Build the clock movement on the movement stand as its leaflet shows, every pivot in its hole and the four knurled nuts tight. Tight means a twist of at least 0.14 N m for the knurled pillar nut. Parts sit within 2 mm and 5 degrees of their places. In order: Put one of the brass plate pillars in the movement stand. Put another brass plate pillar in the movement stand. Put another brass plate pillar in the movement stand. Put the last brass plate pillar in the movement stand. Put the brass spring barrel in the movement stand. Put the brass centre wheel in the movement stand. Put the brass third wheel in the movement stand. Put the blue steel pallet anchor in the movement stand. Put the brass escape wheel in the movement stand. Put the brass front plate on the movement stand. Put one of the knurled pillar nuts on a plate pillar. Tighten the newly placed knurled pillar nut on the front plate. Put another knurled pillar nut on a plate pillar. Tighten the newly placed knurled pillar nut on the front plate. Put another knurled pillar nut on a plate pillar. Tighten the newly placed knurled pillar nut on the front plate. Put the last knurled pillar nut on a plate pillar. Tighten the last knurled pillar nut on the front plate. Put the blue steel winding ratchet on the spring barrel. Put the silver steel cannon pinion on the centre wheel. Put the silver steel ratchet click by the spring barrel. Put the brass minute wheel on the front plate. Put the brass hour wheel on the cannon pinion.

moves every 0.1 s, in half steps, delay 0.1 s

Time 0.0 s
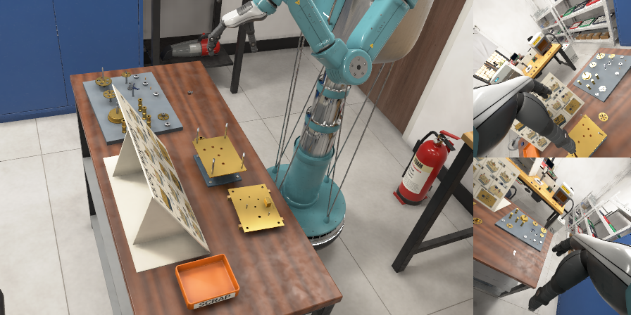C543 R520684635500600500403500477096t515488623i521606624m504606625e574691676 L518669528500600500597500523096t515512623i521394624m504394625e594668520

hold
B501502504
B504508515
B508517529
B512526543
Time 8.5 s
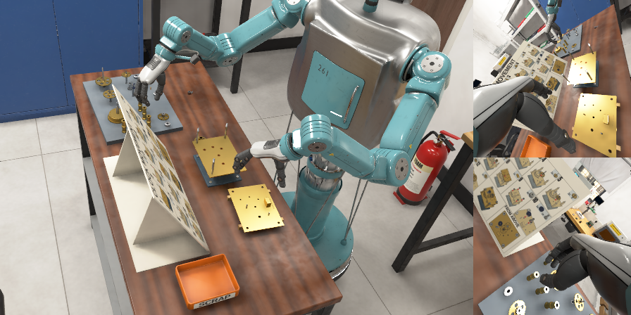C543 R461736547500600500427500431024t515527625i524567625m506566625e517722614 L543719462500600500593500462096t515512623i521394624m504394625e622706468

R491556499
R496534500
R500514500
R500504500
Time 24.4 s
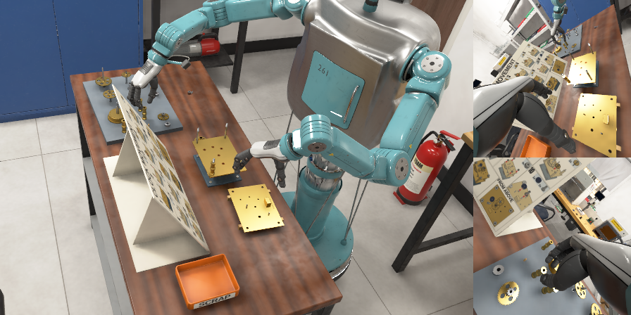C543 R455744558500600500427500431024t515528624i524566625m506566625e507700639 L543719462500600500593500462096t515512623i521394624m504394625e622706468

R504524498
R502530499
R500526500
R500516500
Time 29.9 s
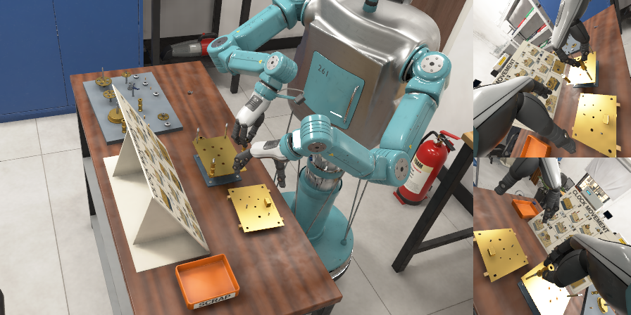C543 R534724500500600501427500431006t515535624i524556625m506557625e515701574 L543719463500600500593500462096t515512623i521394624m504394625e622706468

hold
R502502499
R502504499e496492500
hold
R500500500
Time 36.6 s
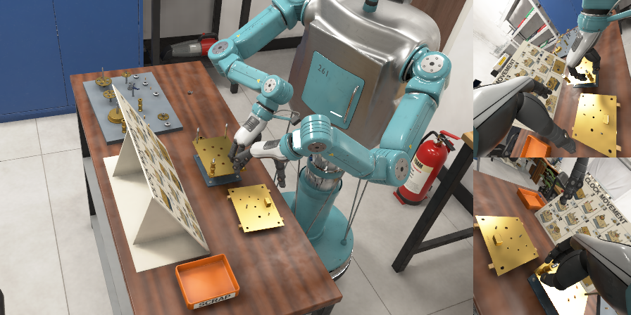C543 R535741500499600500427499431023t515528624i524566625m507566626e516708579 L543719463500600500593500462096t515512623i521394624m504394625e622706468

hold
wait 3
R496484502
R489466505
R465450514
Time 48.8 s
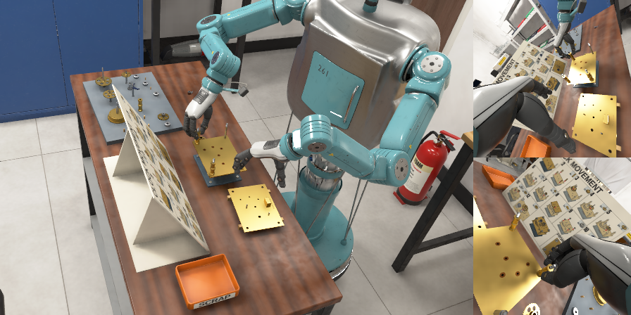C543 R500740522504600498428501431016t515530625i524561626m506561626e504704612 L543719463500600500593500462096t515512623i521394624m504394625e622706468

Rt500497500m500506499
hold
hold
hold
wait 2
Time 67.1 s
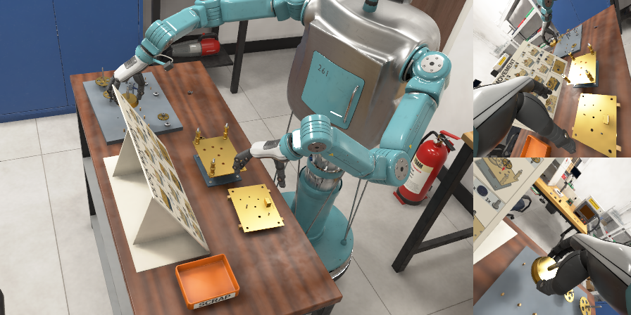C543 R448732546500600500408500461050t515515624i524579626m506580625e500692623 L543719462500600500593500462096t515512623i521394624m504394625e622706468

R591484443499502498500e499508472
R591488443
R591488443
R591490443
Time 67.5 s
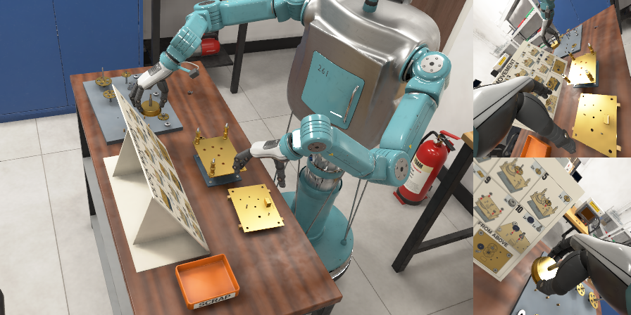C543 R468730534500600499408500462050t515515624i524579626m506580625e500695616 L543719463500600500593500462096t515512623i521394624m504394625e622706468

R591490443499502498500
R591490443
R591488443e509506433
R592488445502502499500e512502428
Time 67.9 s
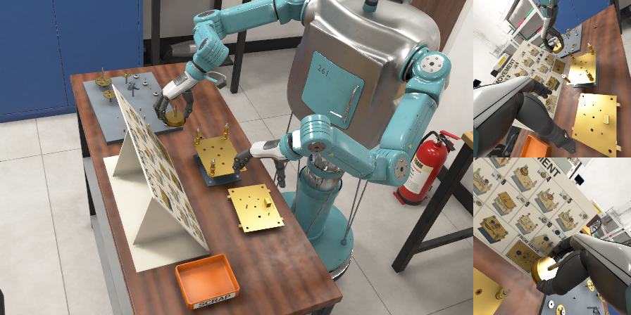C543 R487728523500600499407500463050t515515624i524579626m506580625e502698603 L543719463500600500593500462096t515512623i521394624m504394625e622706468

R592490445e519504425
R589492444e525506423
R589496444499502498500e529508423
R585504448e533510428
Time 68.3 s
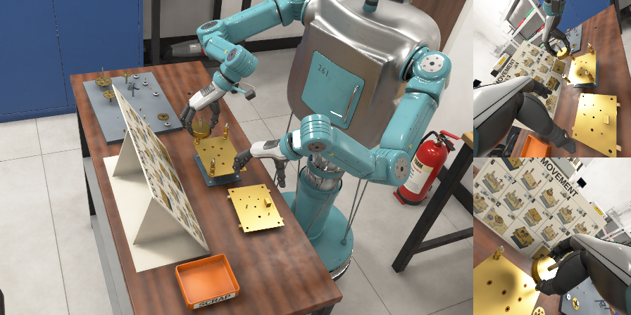C543 R509726510501600499406501465050t515515624i524579626m506580625e507699587 L543719463500600500593500462096t515512623i521394624m504394625e622706468

R569512459e531510444
R552518468
R537528479
R526534485
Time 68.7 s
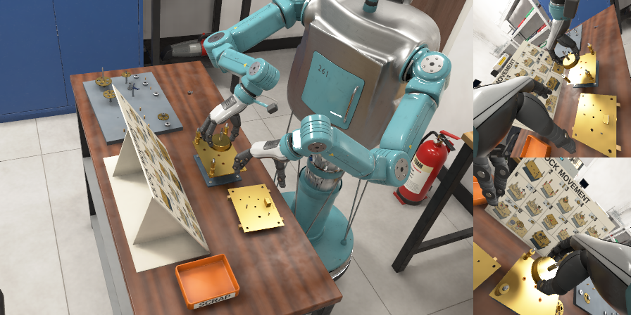C543 R519730504501600499406501465050t515515624i524579626m506580625e513701578 L543719463500600500593500462096t515512623i521394624m504394625e622706468

R516540491
R508544494
R503540497
R502532499
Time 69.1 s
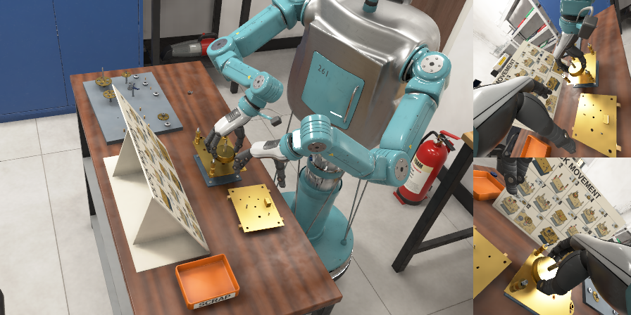C543 R521739502501600499406501465050t515515624i524579626m506580625e515706578 L543719463500600500593500462096t515512623i521394624m504394625e622706468

R500516500
hold
R500500500
hold
hold
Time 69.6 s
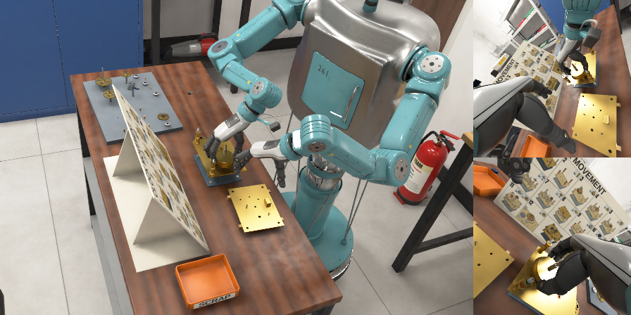C543 R521742502501600499406501465050t515515624i524579626m506580625e516707578 L543719462500600500593500462096t515512623i521394624m504394625e622706468

R499502503
R499504503
hold
R500500500
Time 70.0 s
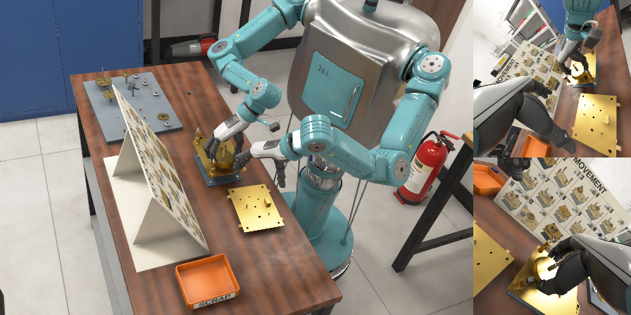C543 R521742503501600499406501465050t515515624i524579626m506580625e516707579 L543719462500600500593500462096t515512623i521394624m504394625e622706468

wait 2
R500504500
R500508500
R500510500
R500510500
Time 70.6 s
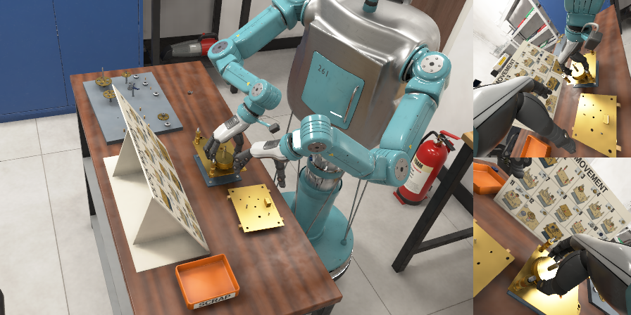C543 R521744503501600499406501465050t515515624i524579626m506580625e516708579 L543719462500600500593500462096t515512623i521394624m504394625e622706468

hold
hold
hold
R500502500t500505500i500497500m500497500
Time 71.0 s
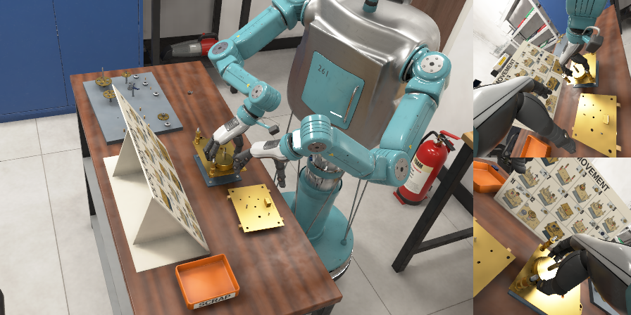C543 R521745502501600499406501465051t515514625i524579626m506580625e516708579 L543719463500600500593500462096t515512623i521394624m504394625e622706468

Rt499500500i500499500m500499500
Rt500499500i500501500m500501500
Rt500499500i500502500m500502500
Rt500498500i500503500m500503500
R500500500t500498500i500503500m500503500
Rt500494500i500505500m500505500
Rt500495500
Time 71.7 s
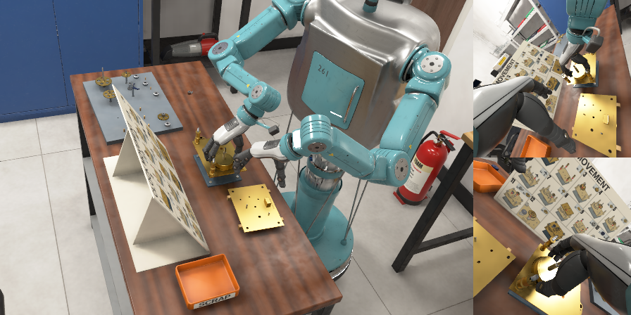C543 R521745503501600499406501465061t515509625i524585626m507585625e516708579 L543719463500600500593500462096t515512623i521394624m504394625e622706468

Rt500497500m500502500
hold
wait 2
R500488500
R500470500e492482497
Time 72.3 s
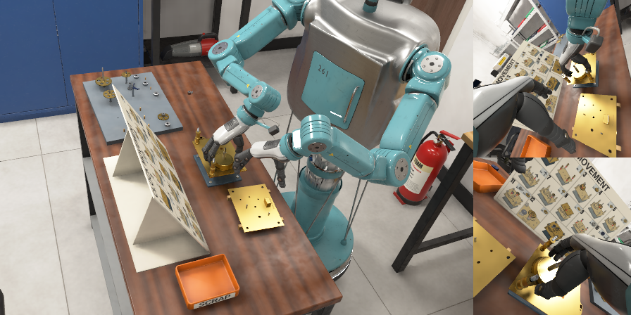C543 R521743503501600499406501465064t515507625i524586626m507586625e516708579 L543719463500600500593500462096t515512623i521394624m504394625e622706468

R500448500e490472491
R500434500e490470487
R500442500e493476488
R500460500e494482492
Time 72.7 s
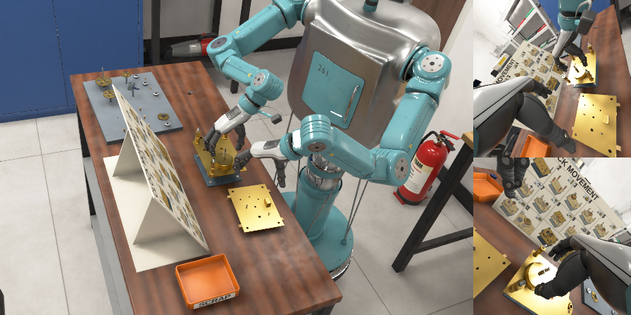C543 R521732503501600499407501465064t515507625i524586626m507586625e514702577 L543719463500600500593500462096t515512623i521394624m504394625e622706468

R500480500
hold
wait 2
Rt500499500i500501500m500499500
Rt500495500i498506500m499489498
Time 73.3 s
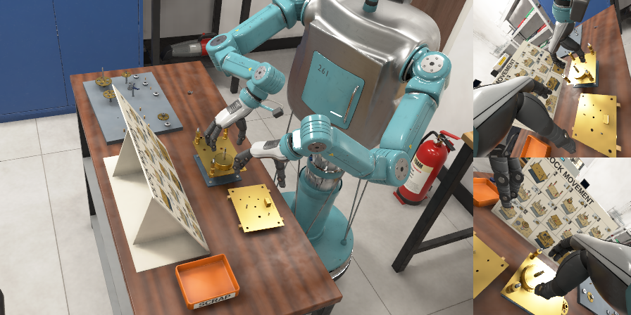C543 R521730503501600499406501465064t515507625i524586626m507586625e514701576 L543719463500600500593500462096t515512623i521394624m504394625e622706468

Rt500489500i495513500m498467479
Rt500484499i494515499m499461461
Rt500485498i494513497m501472458
Ri496507498
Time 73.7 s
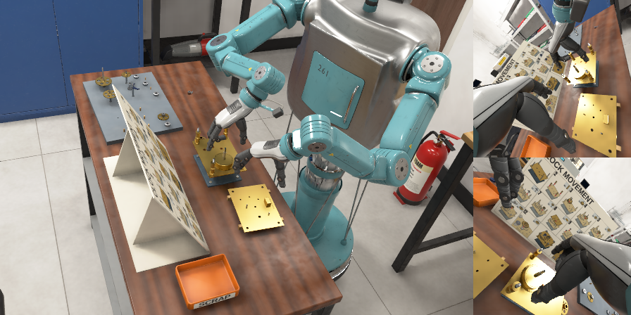C543 R521730503501600499406501465068t515491624i518603625m505546589e514701576 L543719463500600500593500462096t515512623i521394624m504394625e622706468

hold
Rt500499500m500500494
hold
R493498505t500511502i499494502
